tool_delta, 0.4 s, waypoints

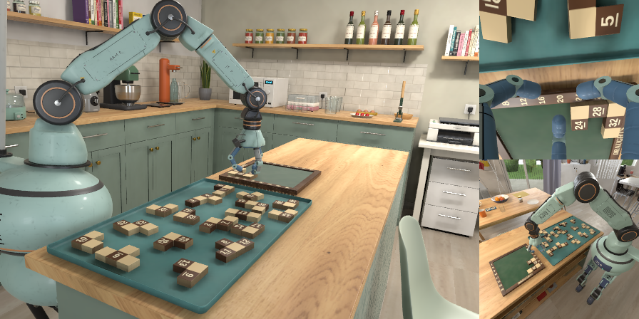R 48 333 1195, 0 100 2, -45 -1 89, 46, tips 0 -31 133, 27 15 132, -27 15 133. Base. Camera 1245, 1 24 97, 100 -5 0

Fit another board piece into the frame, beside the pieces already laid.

R528444500501499588499t500500500i500500500m500499500 B500500500
